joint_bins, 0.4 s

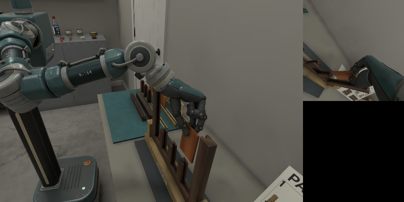R joints 56 70 -36 71 57 -63 -24, 595 -611 275, 7 -49 -87, 99 14 0, 1, tips 15 38 124, 24 53 126, 6 55 125, -10 43 56, -22 42 51. Torso joints 746. Base. Camera 425 -944 571, 17 85 -51, 98 -19 1

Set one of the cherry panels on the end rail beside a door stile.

126 131 118 122 135 140 126 0 128 128 128 128 128 128 128 128 128 128 128 128 128 128 128 128 128 128 128
